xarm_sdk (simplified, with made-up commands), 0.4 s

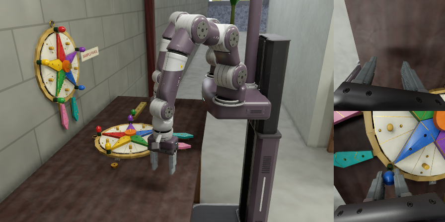R 356 -28 76, 0 1 -100, 99 -14 0, 25. L 317 432 94, 0 0 -100, 93 -36 0, 58. Base. Camera 254 1251 642, 5 -93 -37, -100 -5 -2
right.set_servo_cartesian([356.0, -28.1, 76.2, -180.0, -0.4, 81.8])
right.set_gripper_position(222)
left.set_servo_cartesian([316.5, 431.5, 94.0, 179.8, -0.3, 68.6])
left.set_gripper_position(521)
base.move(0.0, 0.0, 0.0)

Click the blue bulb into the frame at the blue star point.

right.set_servo_cartesian([357.3, -28.1, 54.4, -180.0, 0.2, 81.8])
right.set_gripper_position(151)
left.set_servo_cartesian([317.0, 431.6, 93.8, 179.8, -0.3, 68.6])
base.move(0.1, 0.0, 0.0)
